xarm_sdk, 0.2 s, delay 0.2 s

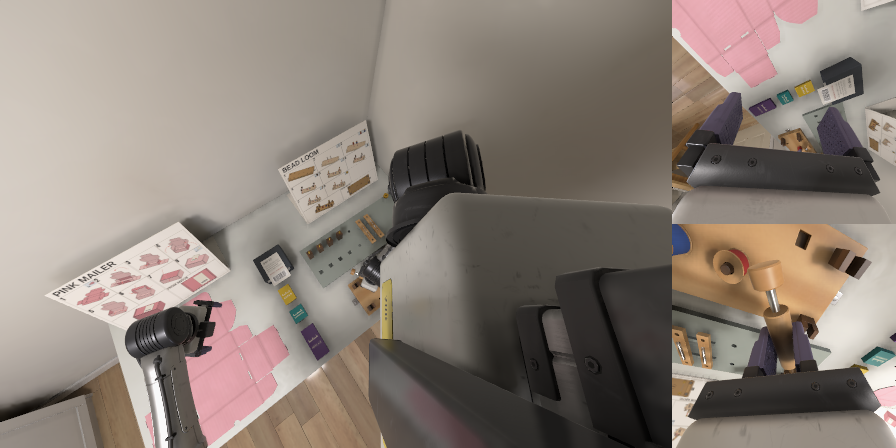R 45 -177 113, 0 0 -100, 34 94 0, 22. L 497 4 328, 0 0 -100, 0 -100 0, 94. Base. Head -86 69. Camera 164 -56 975, 3 -36 -93, -100 -7 0
right.set_servo_cartesian([44.9, -177.3, 112.9, 179.9, 0.0, 160.2])
right.set_gripper_position(200)
left.set_servo_cartesian([497.4, 4.1, 328.4, 180.0, 0.0, 0.0])
left.set_gripper_position(850)
base.move(0.0, 0.0, 0.0)
head.move(-86.0, 68.7)

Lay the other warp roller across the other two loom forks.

right.set_servo_cartesian([58.4, -119.2, 93.8, 180.0, -0.2, 129.4])
right.set_gripper_position(1)
left.set_servo_cartesian([497.4, 4.3, 328.3, 180.0, 0.0, 0.0])
